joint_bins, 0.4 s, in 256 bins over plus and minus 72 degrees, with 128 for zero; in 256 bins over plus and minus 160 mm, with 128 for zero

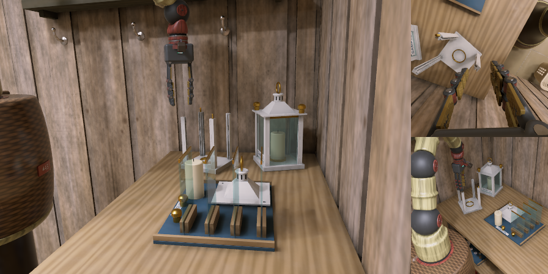R joints -30 24 24 90 0 42 -74, 547 293 252, -1 -1 -100, -97 -24 1, 46. Torso joints 411. Base. Camera 636 -793 365, -1 97 -22, 100 0 -4

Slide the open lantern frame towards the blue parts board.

127 130 128 127 128 127 129 89 128 128 128 128
